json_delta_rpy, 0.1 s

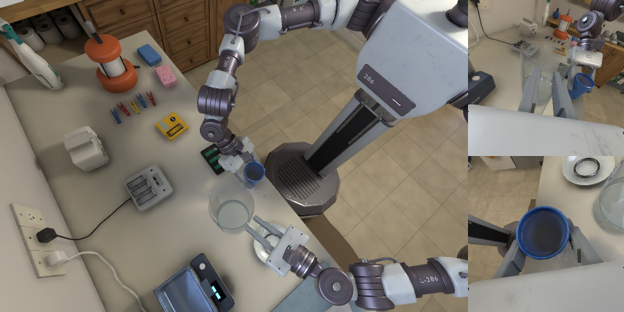R 545 -42 56, -23 71 -67, 95 30 0, 63. L 668 58 156, 24 -95 -22, -97 -25 1, 22. Camera 789 78 760, -30 -29 -91, -80 59 7

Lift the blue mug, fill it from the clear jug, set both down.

{"right": {"position": {"x": 0.0, "y": 0.3, "z": -3.0}, "grip": 0.46}, "left": {"position": {"x": -1.1, "y": 3.6, "z": -7.1}, "rotation": {"roll": -1.6, "pitch": -0.3, "yaw": -0.1}, "grip": 0.00}}
